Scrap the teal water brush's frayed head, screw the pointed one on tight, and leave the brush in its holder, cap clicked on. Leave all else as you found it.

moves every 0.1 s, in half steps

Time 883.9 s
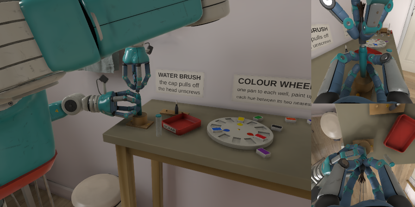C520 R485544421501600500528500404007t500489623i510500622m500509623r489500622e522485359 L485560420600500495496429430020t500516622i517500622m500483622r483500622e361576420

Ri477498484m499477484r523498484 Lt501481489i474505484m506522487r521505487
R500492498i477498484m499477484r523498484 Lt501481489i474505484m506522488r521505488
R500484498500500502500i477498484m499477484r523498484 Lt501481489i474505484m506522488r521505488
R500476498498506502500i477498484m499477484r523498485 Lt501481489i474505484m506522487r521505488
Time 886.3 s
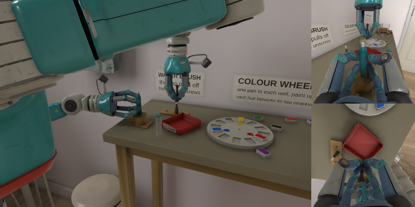C520 R518552415500600499413500450007t500489623i509500622m500509622r489500622e531487345 L485560420600500495496429430020t500516622i517500622m500483622r483500622e361576420

R516534495500536500500i478496485m499478485r523496484 Lt501481489i474505484m507522487r521505488
R510534496500536498500i478496485m499478485r523496484 Lt501481489i474505484m507522487r521505488
R506534496500534498500i478496485m498478485r523496484 Lt501481489i474505484m507522487r521505488
R502530498500528500500i478496485m498478485r523496484e500508502 Lt501481489i474505484m507522487r521505488
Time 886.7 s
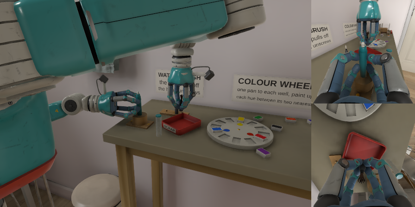C520 R521560415500600499403500475007t500489623i509500622m500509622r489500622e532491345 L485560420600500495496429430020t500516622i517500622m500483622r483500622e361576420

R500520498500520500500i478496485m498478485r523496484 Lt501481489i474505484m507522487r521505488
R498508500502512500500i478496485m498479485r523496484 Lt501481489i474505484m507522487r520505488
Ri478496485m498479485r523496484 Lt501481489i474505484m507522487r520505488
Ri478496485m498479486r523496484 Lt501481489i474505484m507522487r520505488
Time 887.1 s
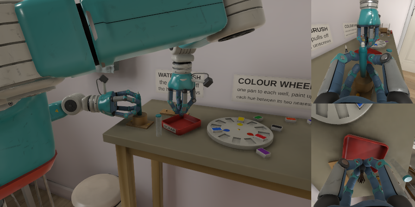C520 R521563415500600500401500485007t500489623i509500622m500509622r489500622e532491345 L485560420600500495496429430020t500516622i517500622m500483622r483500622e361577420

Ri478496485m498479486r523496484 Lt501481489i474505484m507522487r520505488
Ri478496485m498479486r523496484 Lt501481489i474505484m507522487r520505488
R500506498i478496485m498479486r524496484 Lt501481489i474505484m507522487r520505488
R500522498t500518489i478496485m498479486r524496484 Lt501481489i474505484m507522487r520505488
R498532498i478496485m498479486r524496484 Lt501481489i474505484m507522487r520505488
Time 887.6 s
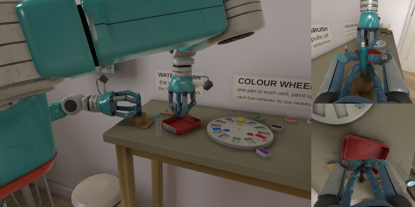C520 R521567415500600500401500485007t500489623i509500622m500509622r489500622e532493345 L485560420600500495496429430020t500516622i517500622m500483622r483500622e361577420

R498534498i478496485m498479486r524496484 Lt501481489i474505484m507522487r520505488
R500526498i478496485m498479486r524496484 Lt501481489i474505484m507522487r520505488
R500518498i478496485m498479486r524496484 Lt501481489i474505484m507522487r520505488
R498508498i478496485m498479486r524496484 Lt501481489i474505484m507522487r520505488
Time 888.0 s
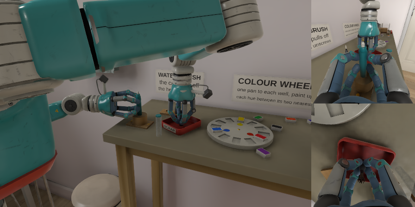C520 R521572414500600500401500485007t500489623i509500622m500509622r489500622e532496346 L485560420600500495496429430020t500516622i517500622m500483622r483500622e361577420

Ri479496485m498479486r524496484 Lt501481489i474505484m507522487r520505488
Ri479496485m498479486r524496484 Lt501481489i474505484m507522487r520505488
R500498500i479496485m498479486r524496483 Lt501481489i474505484m507522487r520505488
Ri479496486m498479487r524496484 Lt501481489i474505484m507522487r520505488
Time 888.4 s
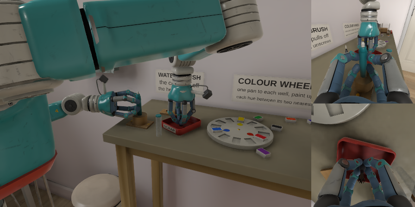C520 R521572415500600500401500485007t500489623i509500622m500509622r489500622e532496346 L485560420600500495496429430020t500516622i517500622m500483622r483500622e361577420

Ri479496486m498479487r524496484 Lt501481489i474505484m507522487r520505488
Rt500509495i488497494m499489494r513498493 Lt501481489i474505484m507522487r520505488
R500496498t500499500i499500500m500499500r501500500 Lt501481489i474505484m507522487r520505488
R500494498t500498500i501500500m500501500r499500500 Lt501481489i474505484m507522487r520505488
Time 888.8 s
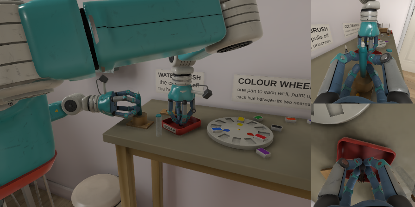C520 R521572414500600500401500485010t500487623i511500623m500511623r488500623e532496346 L485560420600500495496429430020t500516622i517500622m500483622r483500622e361577420

R500492500t500498500i502500500m500502500r498500500 Lt501481489i474505484m507522487r520505488
R498484500t500497499i503500499m500503499r497500499 Lt501481489i474505484m507522487r520505488
R498470500t500493500i509500500m500510500r492500500 Lt501481489i474505484m507522487r520505488
R500458498500496500500t500487500i515500500m500515500r485500500 Lt501481489i474505484m507522487r520505488
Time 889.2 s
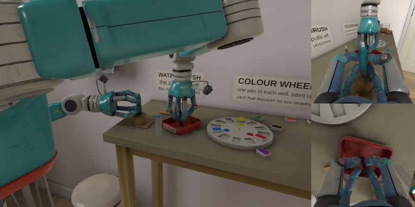C520 R521568415500600500401500485021t500482623i516500623m500516623r483500622e532495345 L485560420600500495496429430020t500516622i517500622m500483622r483500622e361577420

R500450498500488500500r488500501 Lt501481489i474505484m507522487r520505488
R498446500498480500500m500509500e496470496 Lt501481489i474505484m507522487r520505488
R498442500500472500500 Lt501481489i474505484m507522487r520505488
R498446506500468500500 Lt501481489i474505484m507522487r520505488
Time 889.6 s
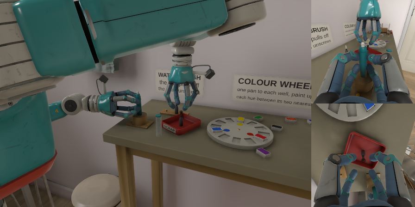C520 R521556415500600500405500468041t500473623i527500623m500527623r473500623e531489344 L485560420600500495496429430020t500516622i517500622m500483622r483500622e361577420

R497452518500466500500 Lt501481489i474505484m507521487r520505488
R496462534500466500500 Lt501481489i474505484m507521487r520505488
R494480544500466500500 Lt501481489i474505484m507521487r520505488
R494492550500466500500 Lt501481489i474505484m507521488r520505488
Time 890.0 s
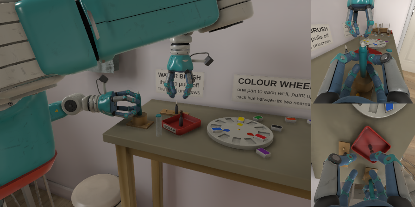C520 R520550422500600500417500445042t500473623i527500623m500528623r473500623e529488350 L485560420600500495496429430020t500516622i517500622m500483622r483500622e361577420

R494496552500466500500 Lt501481489i474505484m507521488r520505488
R494500552500466500500 Lt501481489i474505484m507521488r520505488
R494504552500466500500 Lt501481489i474505484m507521488r520505488
R494512546502466498500 Lt501481489i474505484m507521488r520505488
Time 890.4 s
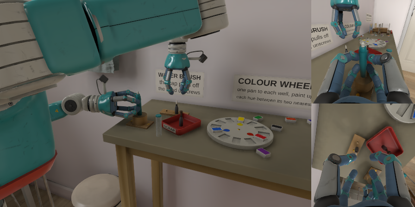C520 R518551434500600499433499425042t500473623i527500623m500528623r473500623e523491361 L485560420600500495496429430020t500516622i517500622m500483622r483500622e361577420

R494522536502468498500e476516537 Lt501481489i474505484m507521488r520505488
R497524524500476500500e481514525 Lt501481489i474505484m507521488r520505488
R499520512500484500500 Lt501481489i474505484m507521488r520505488
R500512502500490500500 Lt501481489i474505484m507521488r520505488
